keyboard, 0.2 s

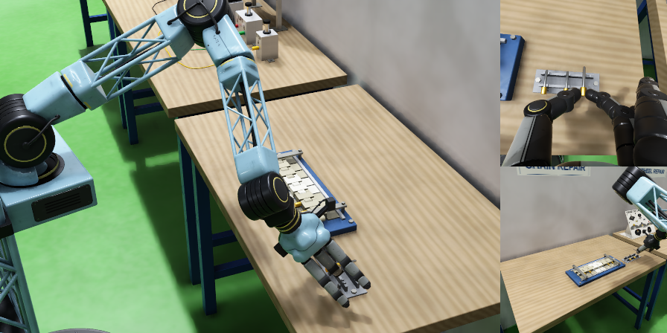R 165 1064 1215, 56 81 17, 35 -5 -93, 5, tips 0 -16 175, 30 104 173, 0 13 177, -30 103 173. Base. Camera 1138, -1 55 84, 100 2 0

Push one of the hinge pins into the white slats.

> a15 r21 w34 j1 x5 ring 0 1 -1
